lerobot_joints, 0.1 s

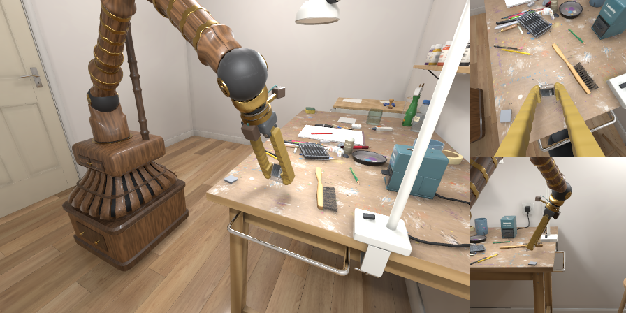R joints -72 49 76 35 62 -115, 189 1032 56, -49 14 -86, 21 98 4, 39. Camera 741 1179 352, -81 -43 -40, -47 88 0
{"j1.pos": -71.8, "j2.pos": 48.7, "j3.pos": 75.7, "j4.pos": 35.1, "j5.pos": 61.9, "j6.pos": -115.1, "grip.pos": 28}

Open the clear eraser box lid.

{"j1.pos": -72.3, "j2.pos": 48.1, "j3.pos": 80.2, "j4.pos": 45.4, "j5.pos": 60.4, "j6.pos": -118.0, "grip.pos": 14}
